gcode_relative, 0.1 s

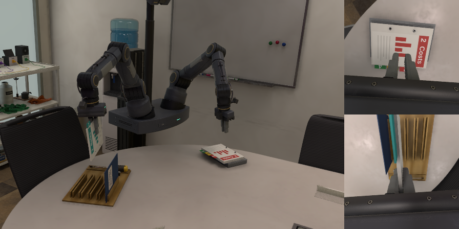R 315 -674 277, 8 8 -99, -79 -60 -11, 5. L 529 31 171, 5 17 -98, 95 -30 0, 12. Base. Camera 1500 -1588 836, -61 73 -30, 76 65 5

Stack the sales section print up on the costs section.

T1 G91 G1 X11.4 Y26.3 Z-4.0 A3.4 B-3.8 C2.2 S0.0
